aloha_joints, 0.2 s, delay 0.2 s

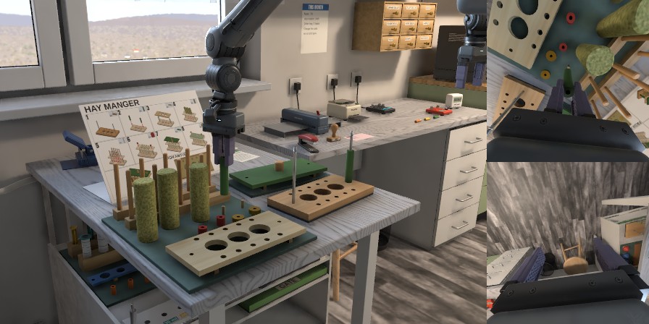R joints 64 73 -85 143 -84 -20 158, 254 -299 1043, 0 0 -100, 0 100 0, 94. L joints 74 75 -115 75 -50 5 29, 366 613 911, 1 1 -100, 90 44 1, 20. Torso joints 576. Base. Camera -559 1207 1253, 78 -55 -30, -58 -82 0
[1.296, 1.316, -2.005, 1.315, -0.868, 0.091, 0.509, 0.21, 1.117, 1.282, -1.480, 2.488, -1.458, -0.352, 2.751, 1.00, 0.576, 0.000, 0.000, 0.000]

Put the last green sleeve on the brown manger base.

[1.403, 1.494, -1.906, 1.639, -1.062, -0.038, 0.742, 0.12, 1.117, 1.281, -1.480, 2.488, -1.459, -0.351, 2.752, 1.00, 0.576, 0.000, 0.000, 0.000]
